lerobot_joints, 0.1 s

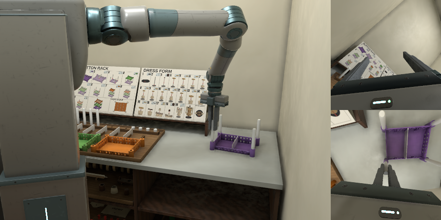R joints 53 97 -97 94 -88 46 -134, 292 -717 118, 0 0 -100, -76 -64 0, 15. L joints -8 21 -24 121 -20 9 94, 525 67 347, 75 -56 37, -57 -25 78, 128. Torso joints 830. Base. Camera -1023 -166 624, 93 -22 -28, -23 -97 0
{"right_j1.pos": 52.9, "right_j2.pos": 96.8, "right_j3.pos": -97.4, "right_j4.pos": 94.3, "right_j5.pos": -88.5, "right_j6.pos": 45.6, "right_j7.pos": -133.5, "right_grip.pos": 12, "left_j1.pos": -8.3, "left_j2.pos": 20.7, "left_j3.pos": -23.5, "left_j4.pos": 121.3, "left_j5.pos": -19.6, "left_j6.pos": 8.9, "left_j7.pos": 94.0, "left_grip.pos": 100, "t1.pos": 830.4, "forward.pos": 0.0, "left.pos": 0.0, "turn_left.pos": 0.0}

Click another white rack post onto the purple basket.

{"right_j1.pos": 51.9, "right_j2.pos": 95.3, "right_j3.pos": -98.5, "right_j4.pos": 93.0, "right_j5.pos": -88.4, "right_j6.pos": 43.6, "right_j7.pos": -133.4, "right_grip.pos": 0, "left_j1.pos": -8.4, "left_j2.pos": 20.6, "left_j3.pos": -23.5, "left_j4.pos": 121.3, "left_j5.pos": -19.6, "left_j6.pos": 9.0, "left_j7.pos": 94.0, "left_grip.pos": 100, "t1.pos": 830.4, "forward.pos": 0.0, "left.pos": -0.1, "turn_left.pos": 0.0}
